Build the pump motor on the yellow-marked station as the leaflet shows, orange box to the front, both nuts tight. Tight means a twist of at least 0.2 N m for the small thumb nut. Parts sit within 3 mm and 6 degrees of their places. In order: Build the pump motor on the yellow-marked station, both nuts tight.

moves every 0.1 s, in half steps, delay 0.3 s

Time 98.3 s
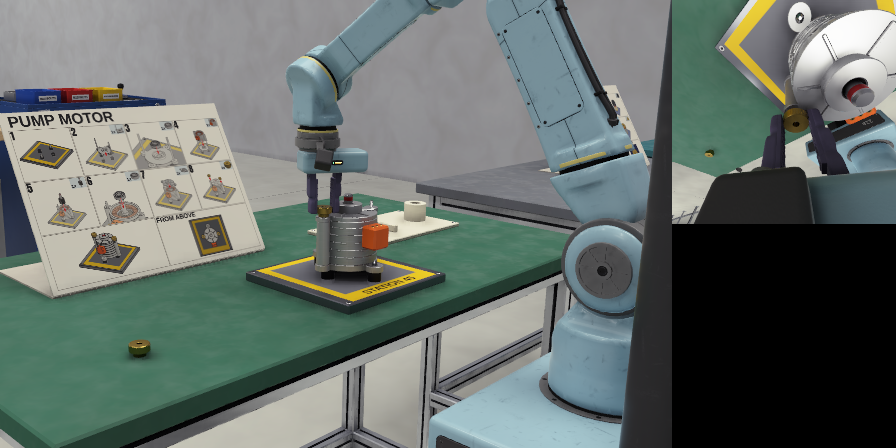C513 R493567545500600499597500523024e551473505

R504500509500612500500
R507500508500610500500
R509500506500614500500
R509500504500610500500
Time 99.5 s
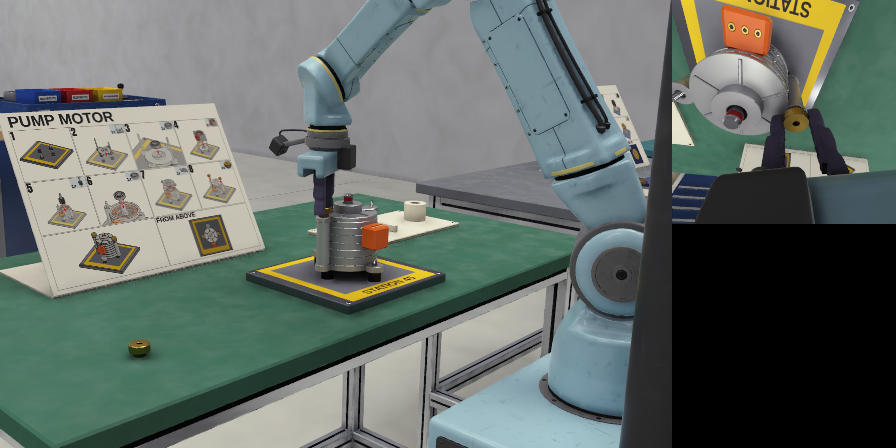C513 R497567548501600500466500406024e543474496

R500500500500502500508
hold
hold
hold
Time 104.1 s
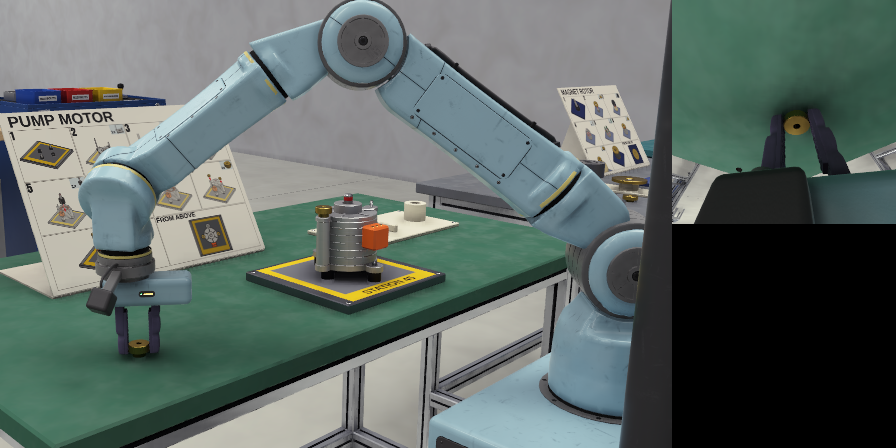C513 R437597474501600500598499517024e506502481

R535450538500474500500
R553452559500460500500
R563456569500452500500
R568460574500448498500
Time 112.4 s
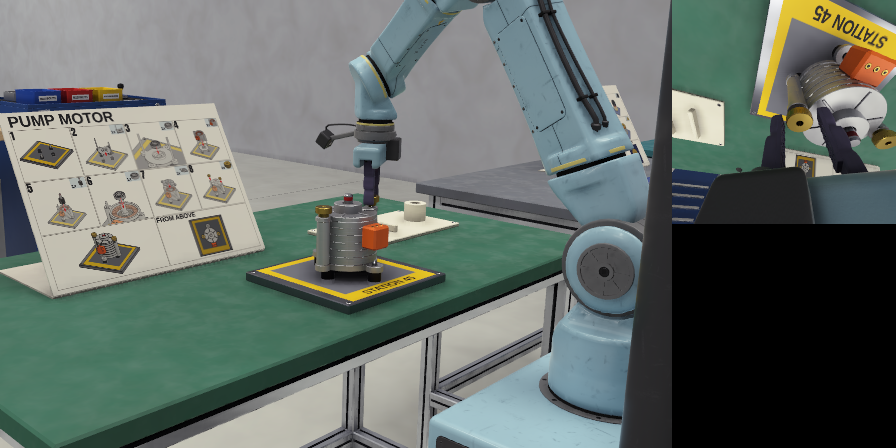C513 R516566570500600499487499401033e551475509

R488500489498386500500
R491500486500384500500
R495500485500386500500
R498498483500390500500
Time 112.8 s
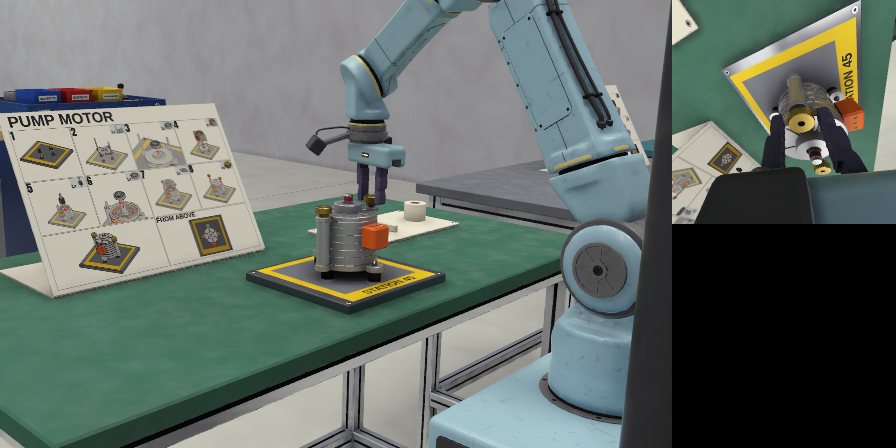C513 R512566569501600499567499426033e554475512

R501500484500392500500
R503500484500390500500
R507500487498390500500
R511500488500392500500e526496510
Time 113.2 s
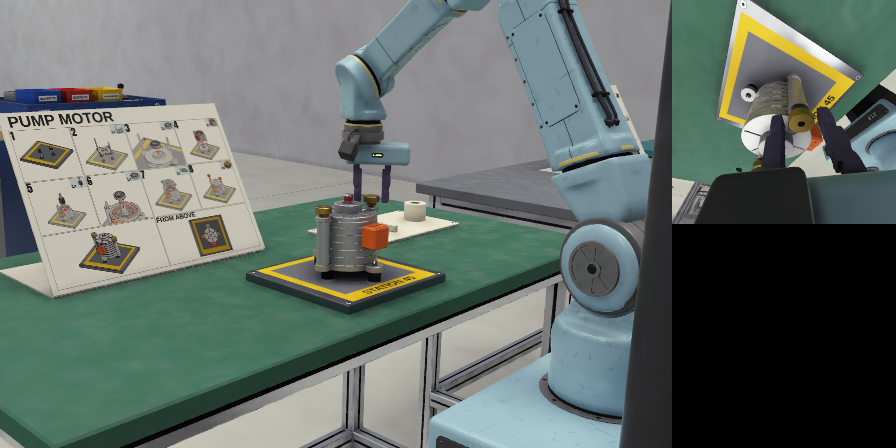C513 R511566566500600499600500503033e558474513

R512500490500394500500e529496508
R514500493500396500500
R513500495500396500500
R515498499500396500500
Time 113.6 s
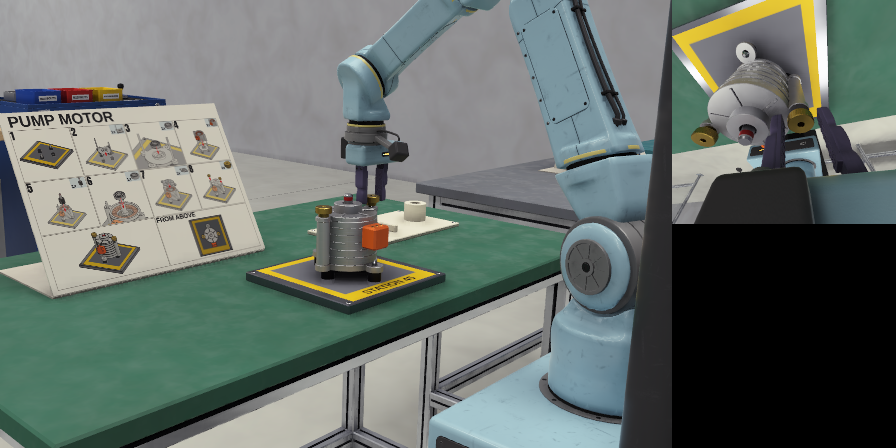C513 R513566563501600499565500576033e563473514

R514500503500398500500
R513502505500396500500
R515500507500394500500
R512500511500396500500
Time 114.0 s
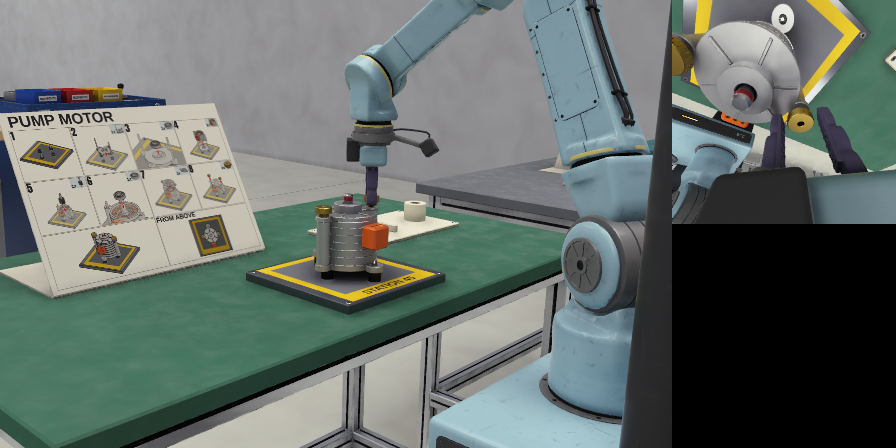C513 R515566562501600499501501600033e568473516

R510500512498396500500
R506500511498402500500
R502500511500420500500
R498500508500442500496
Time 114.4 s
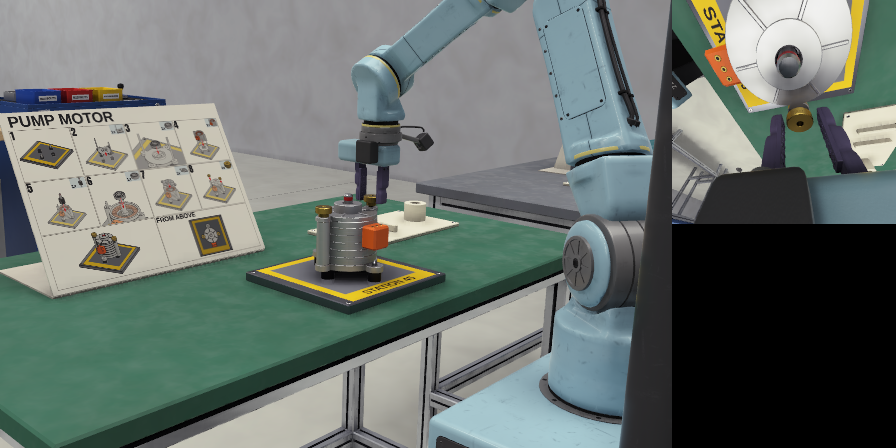C513 R519566564501600500422501563033e573473519

R495502505500472500500
R495500503500492502487
hold
R498500500500502500500
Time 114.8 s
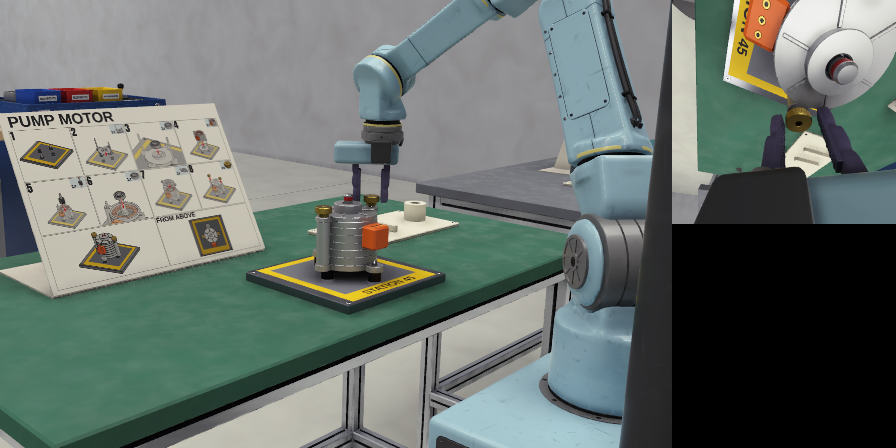C513 R519566566501600500400501506033e576475523

hold
hold
R498500500500500500492
R498500498500510500500
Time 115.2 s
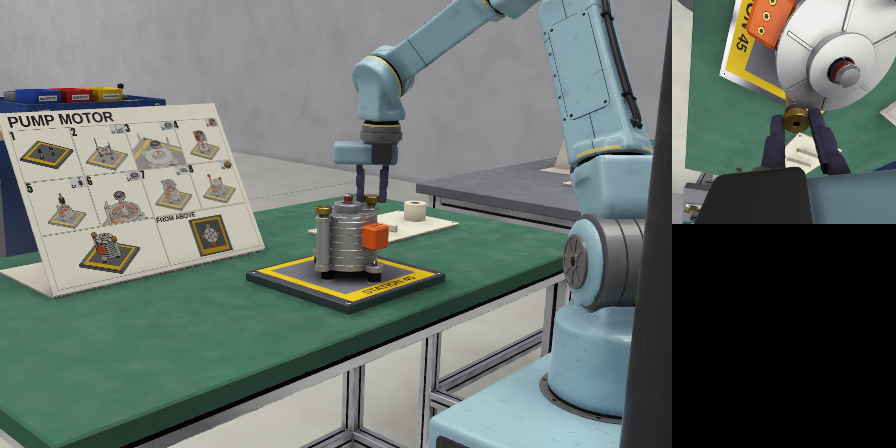C513 R519566566501600500400501503025e576475524

R499500496500534500500e498498498
R497500493500562500500
R496500491500586500500
R494498490500598500500
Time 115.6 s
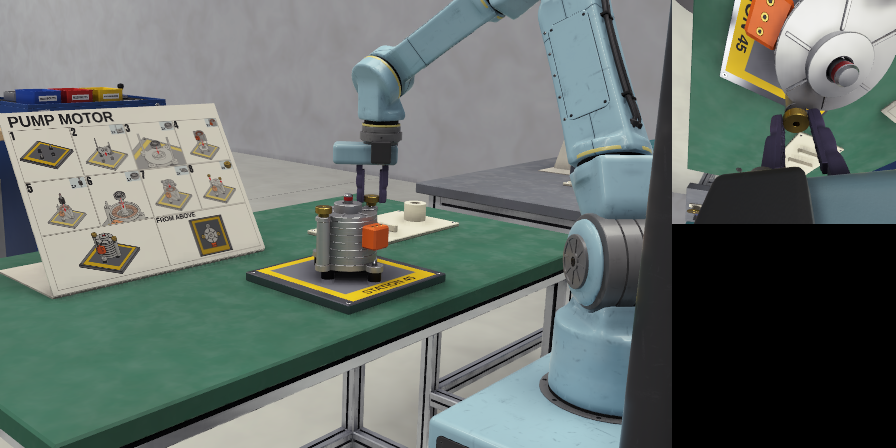C513 R519566566501600500400501506024e576475523

R492498492500602500500
R489498494500604500500
R487498495500604500500
R486498497500604500500
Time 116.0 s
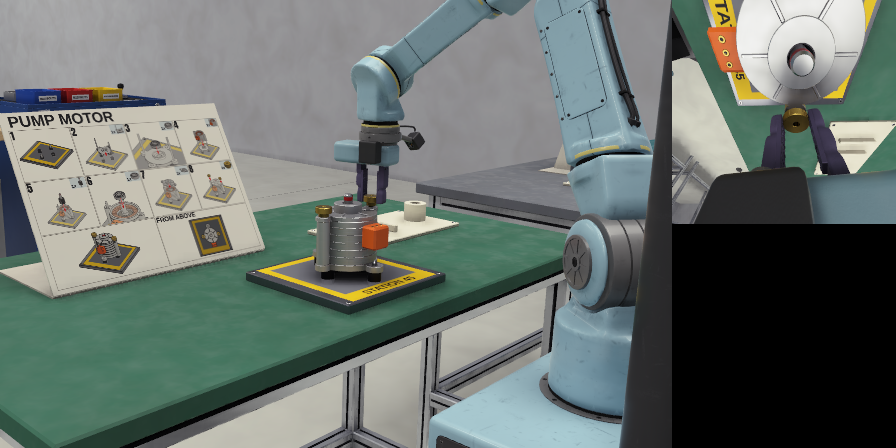C513 R518566564501600499421501562024e573474520

R486498499500606500500
R485498501500604500500
R487498503500604500500
R488498508500604500500
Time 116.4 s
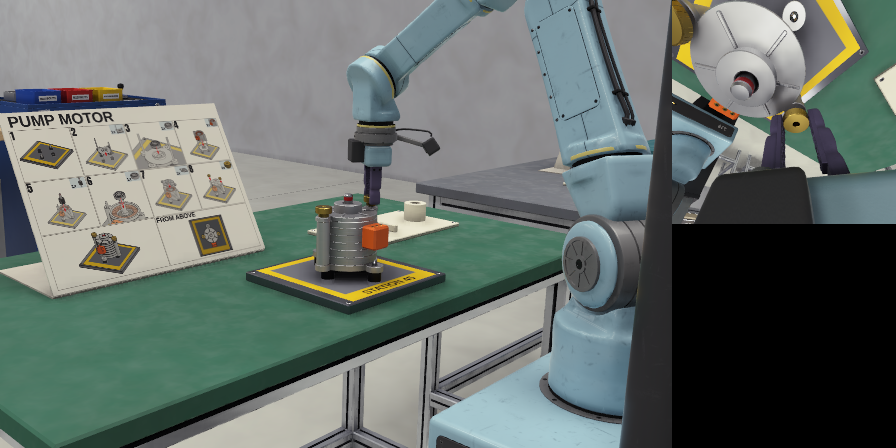C513 R516566563501600499489501599024e568473517

R488500508500606498500
R490500510502606498500
R493498513502608500500
R495498513502608500500
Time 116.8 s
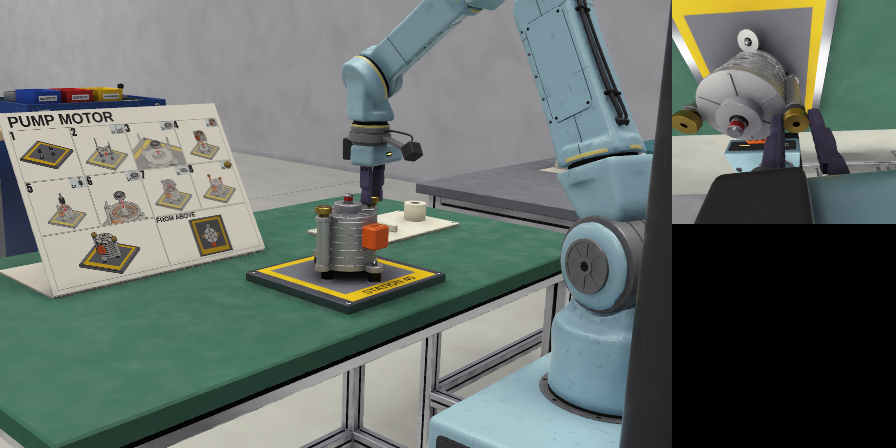C513 R514566564500600499564501577024e563473515

R497498514500610500500
R501498513500612500500e486504497
R503498513502610500500
R506498511502610500500
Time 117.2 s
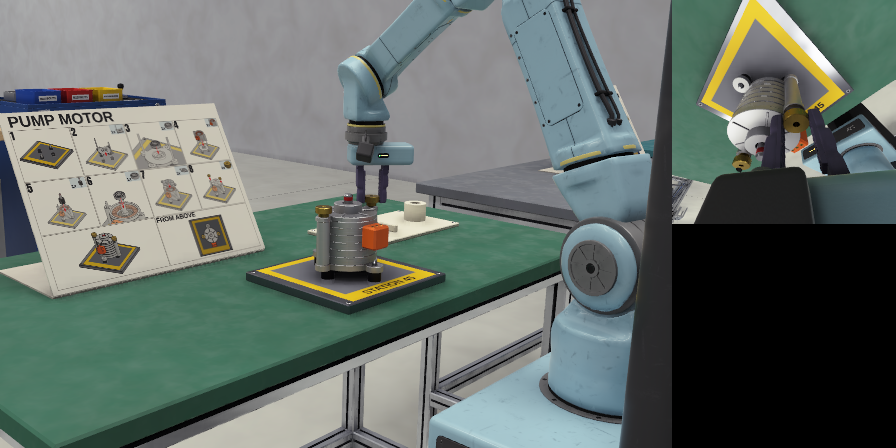C513 R512566566501600499600499506024e558474513

R508500510502610500500
R508500508500610500500
R509500504500608500500
R512500503502610500500
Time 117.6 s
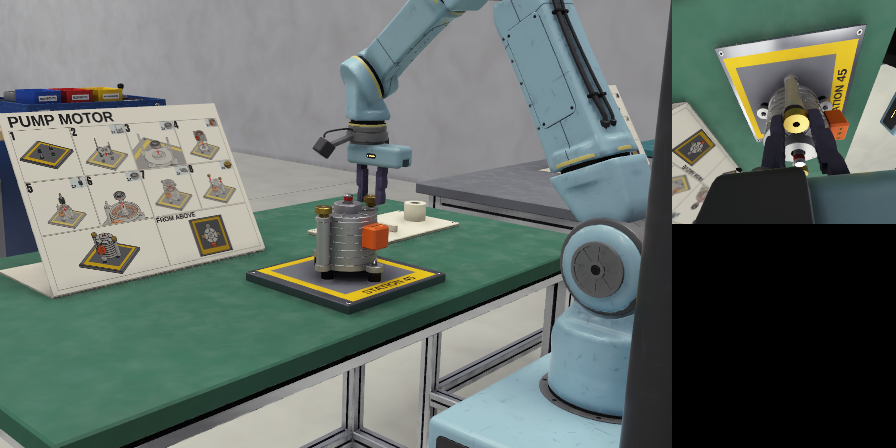C513 R513566568501600499571499430024e555474511

R512500501502610500500
R511500496502610500500
R510500494502610500500
R508500493502598500500
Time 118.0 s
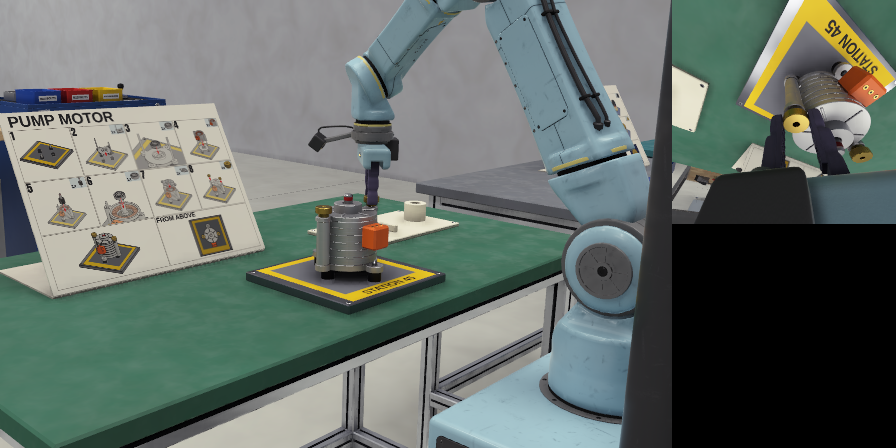C513 R515566569501600499495499400024e551475508

R506500493500576500500
R503500495500550500500
R500500498500520500500
hold
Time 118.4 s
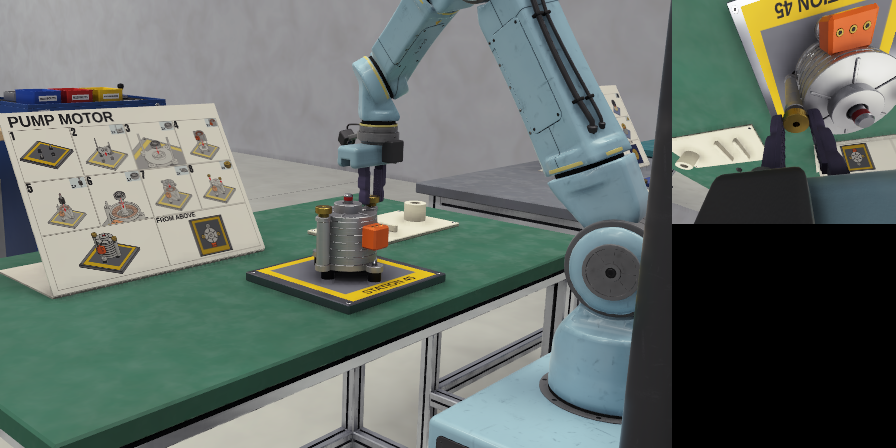C513 R518566568500600499425500434024e547475504

R500500500500500500500
R500500500500500500510
R500500500500500500509e508498502
hold
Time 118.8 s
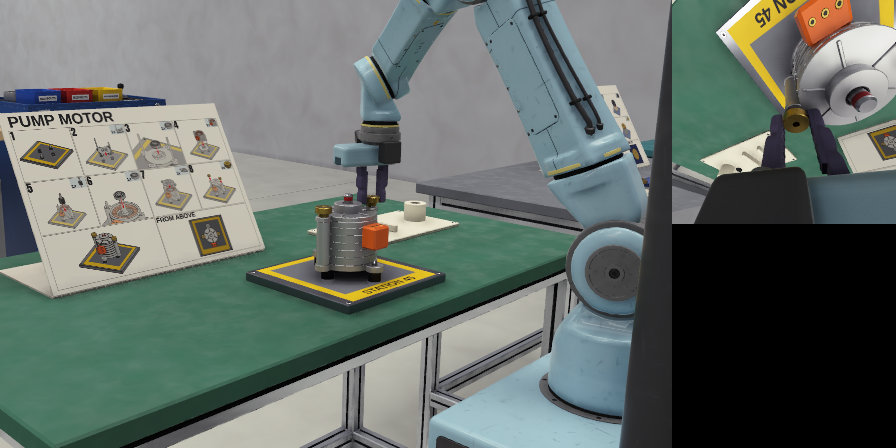C513 R518567568500600499412500453024e546475503

hold
hold
R500500502500484500500
R501500506500458500500
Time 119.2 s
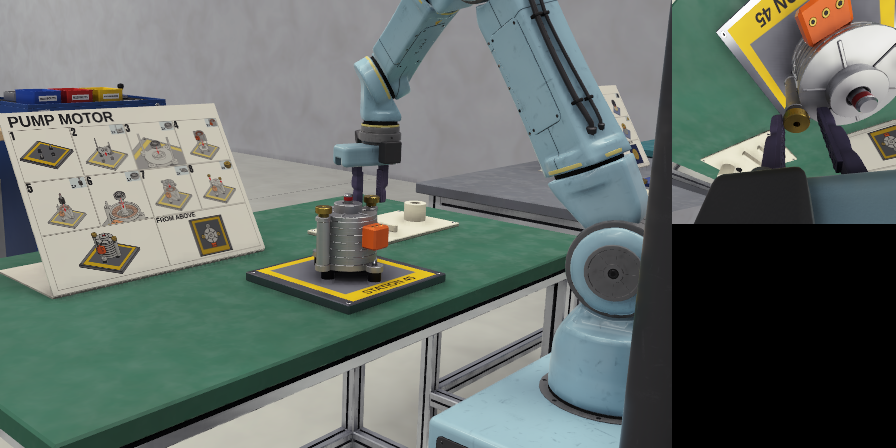C513 R518567568500600499412500453033e547475503

R498500510500430500500
R494498511500408500500
R488498510500394500500
R486500507500388500500
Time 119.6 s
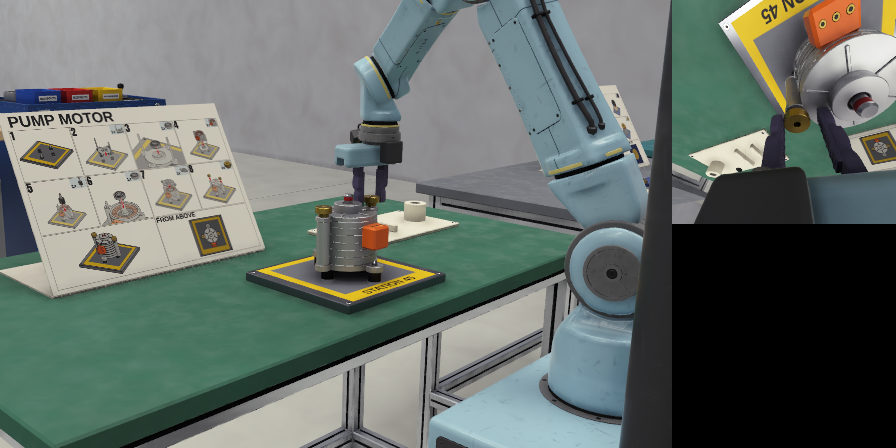C513 R518567568500600499420500440033e548475504

R485502503500386500500
R484500499500386500500
R485500495500388498500
R485500493500386498500
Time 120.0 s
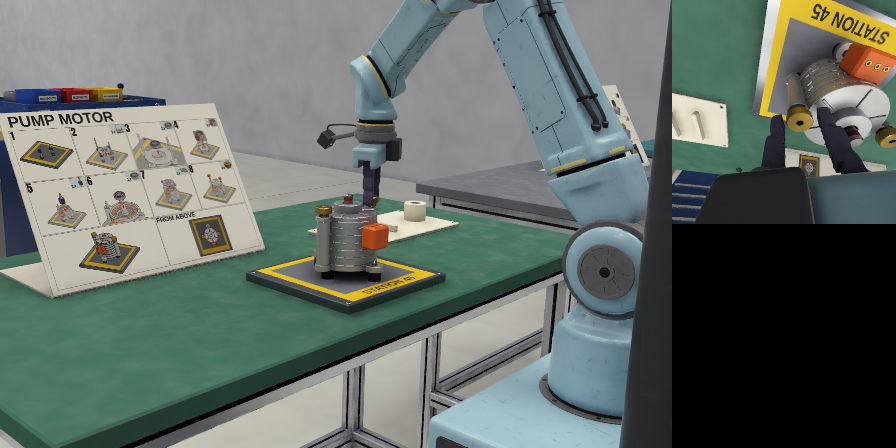C513 R516566570500600500484500401033e551475508

R488500489498388500500
R490500488498390500500
R493500486500388500500
R497500485500388500500
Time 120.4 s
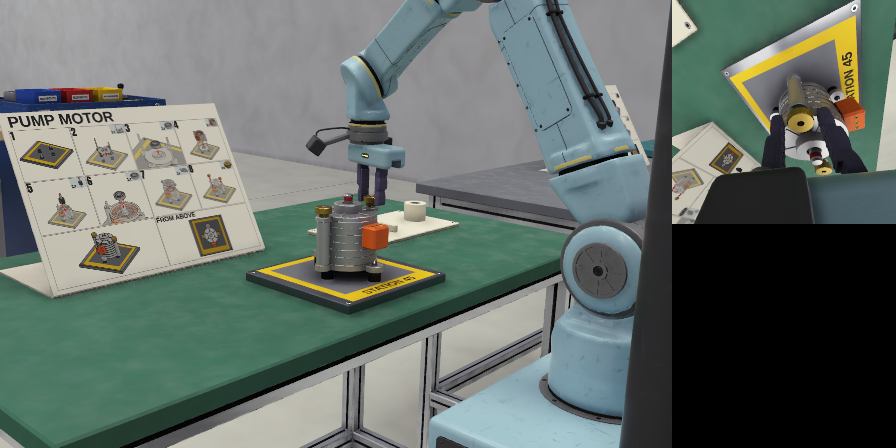C513 R512566569501600500566499425033e554475511

R501498484500390500500
R503500484500390500500e527494508
R507500485500392500500
R511500488500392500500
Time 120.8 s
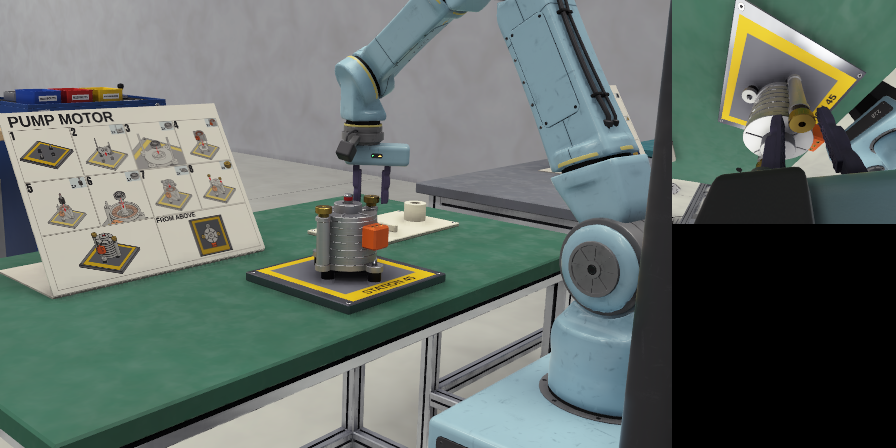C513 R511566566501600499600499500033e558474513

R510500490500394500500
R512500492500396500500
R515500495500398500500
R515498499500396500500
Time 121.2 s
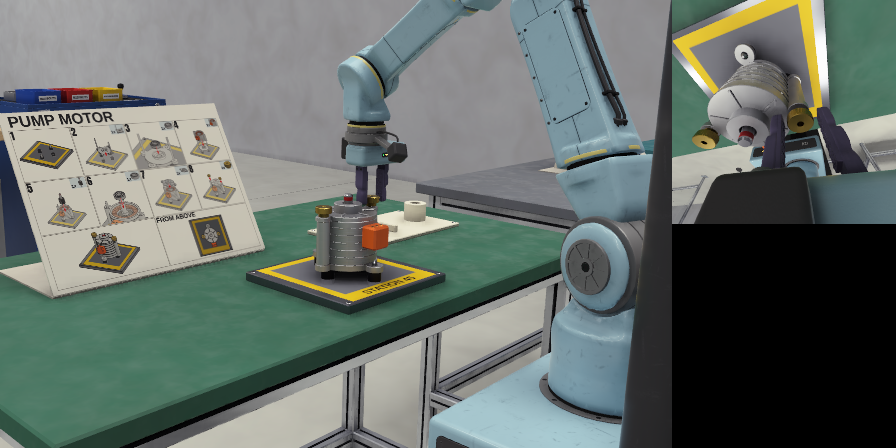C513 R513566563501600499567500574033e563473515

R514500503500398500500
R513502505500398500500
R513500505500400500500
R510500508500412500500
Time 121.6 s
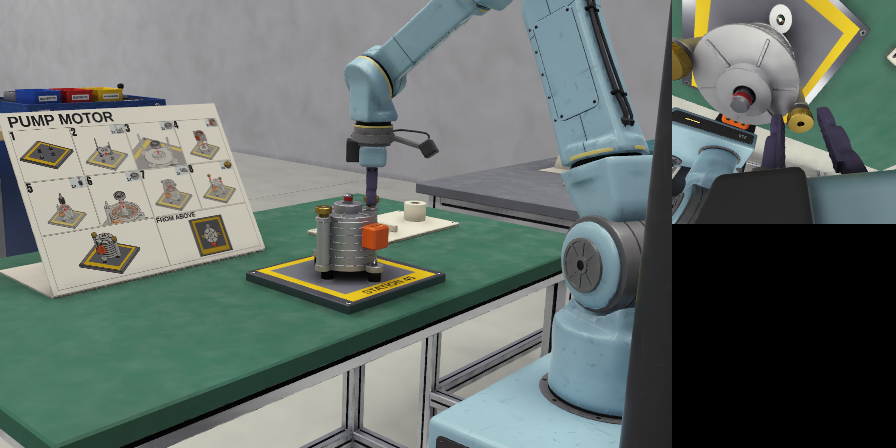C513 R515566562501600499494501600033e568473516

R506500510500428500497
R500500508500454500500
R497500503498482500486
R498500502
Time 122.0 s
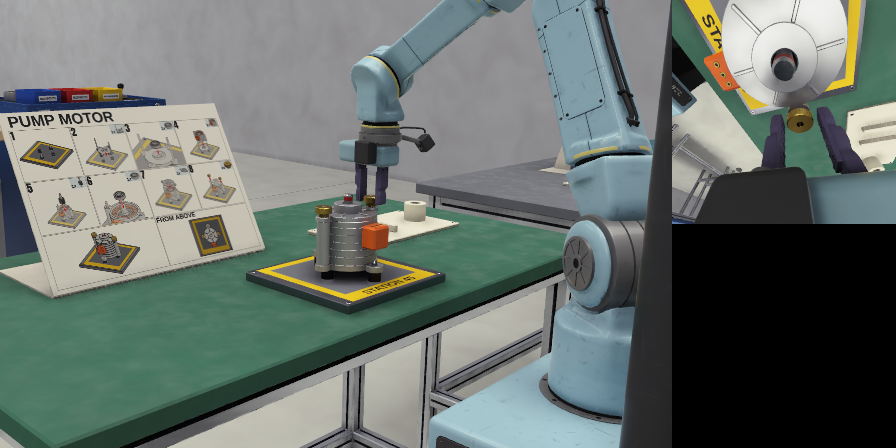C513 R518566563501600500428501569033e572473519

hold
hold
hold
hold
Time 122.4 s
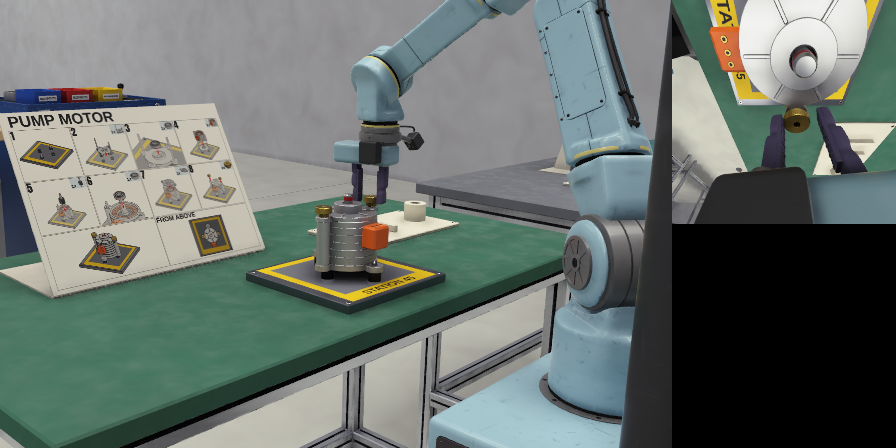C513 R518566564501600499415501552031e573474521

R500500502502502500492
R498500500502520500500
R497500497500544500500
R493500494500570500500
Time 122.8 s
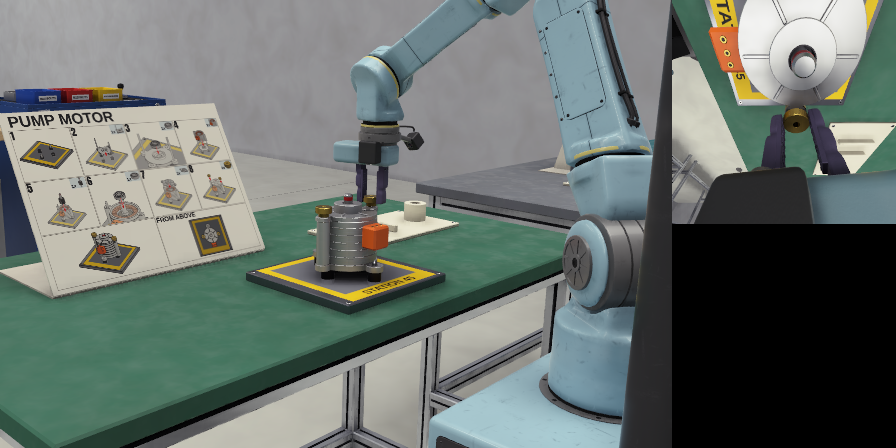C513 R518566564501600499415501553024e573474521

R491500494500590500500
R491500496500598500500e486498491
R488500497502602500500
R488500499502604500500
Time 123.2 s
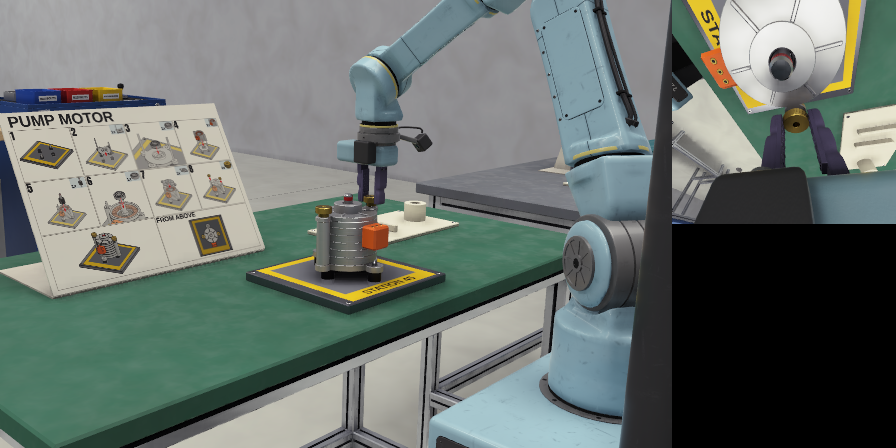C513 R517566564501600499436501577024e571473519

R487500501500602500500
R489500504500602500500
R489500506500604500500
R490500508500606500500
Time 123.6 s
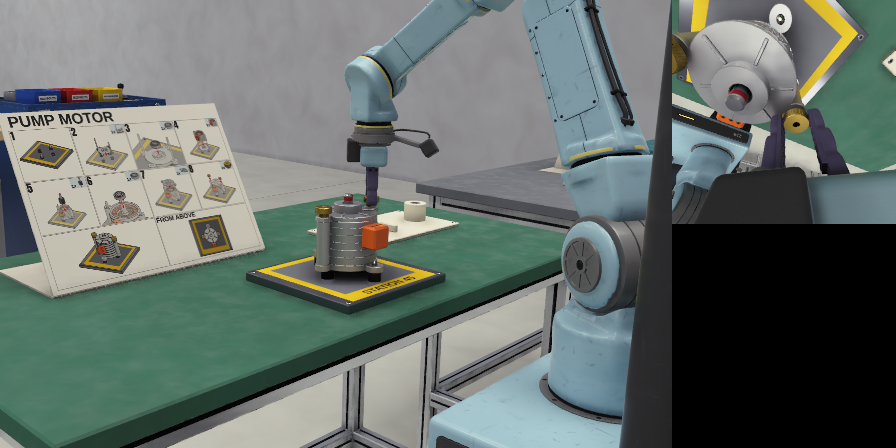C513 R515566563501600499508501600024e567473516

R492500508500608500500
R494500511500606500500
R495500511500608500500
R497500512500606500500
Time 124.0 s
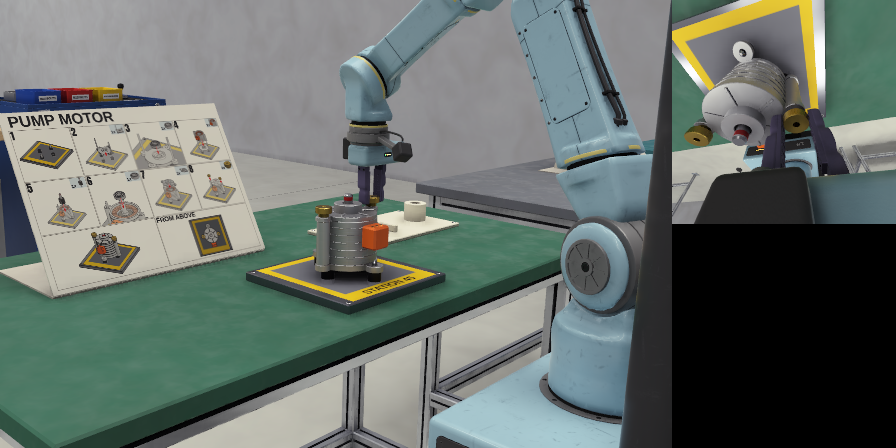C513 R513566564501600499578500563024e562473515

R499500512500610500500
R502500511500612500500
R504500509500614500500
R507500508500614500500
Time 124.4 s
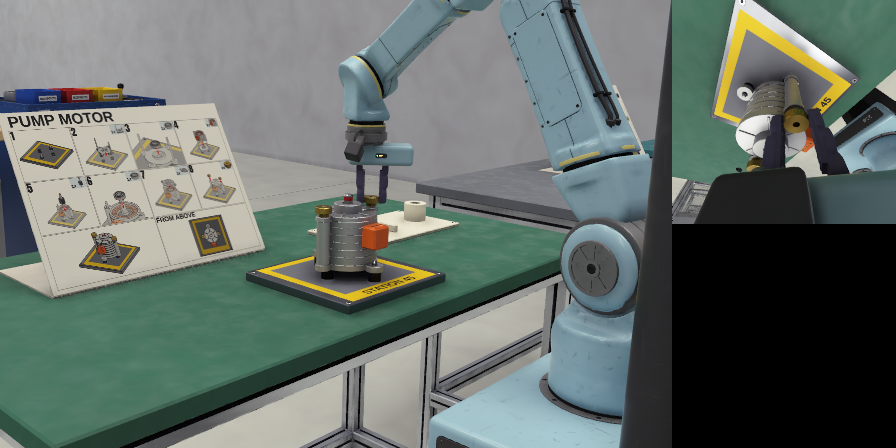C513 R512566567500600499599499487024e558474513

R509500506500614500500e488500491
R509500504500614500500e490500490
R510500502500612500500
R511500498500614500500
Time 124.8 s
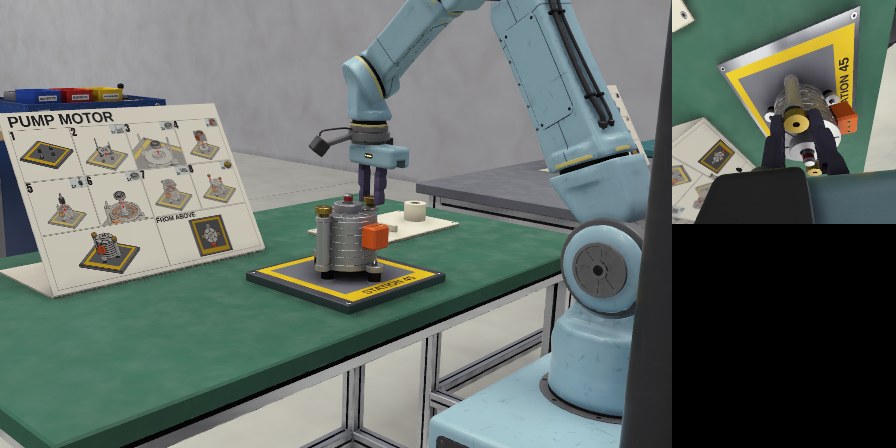C513 R514566569500600499555499416024e553475511

R509500496500612500500
R508500493500608500500
R506500493502592500500
R503500495502572500500
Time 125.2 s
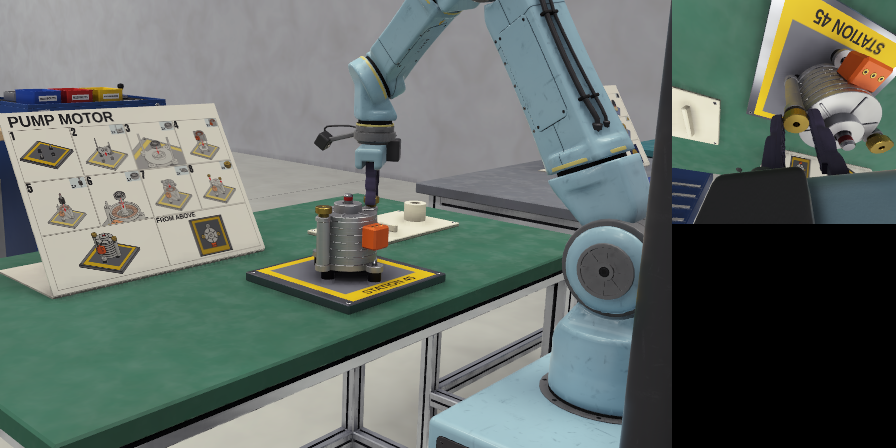C513 R516566569500600499471499404024e550475507

R503500497500546500500
R500500498500518500500
R500500500500504500500
hold
